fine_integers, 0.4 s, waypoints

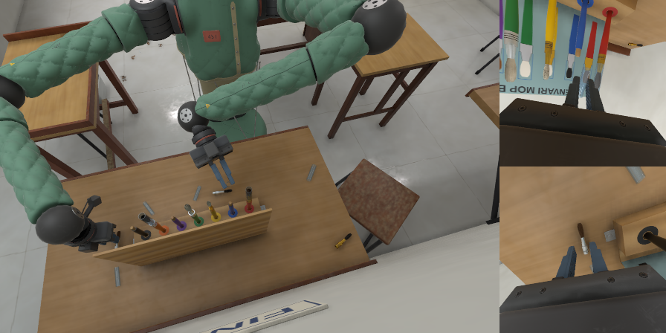R 798 -513 53, 0 0 -100, 11 99 0, 26. L 765 -120 200, 90 24 -36, -24 97 6, 13. Base. Camera 1032 -122 807, -44 11 -89, 25 97 0
79813,-51304,5345,-1804,-31362,-6,2634,76516,-11957,19983,-1936,19362,2200,1332,0,0,0

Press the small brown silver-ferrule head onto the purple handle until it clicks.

79804,-51288,5369,-1802,-31363,-2,2634,80140,-18283,23886,-2098,15665,2086,1153,7,1,-2
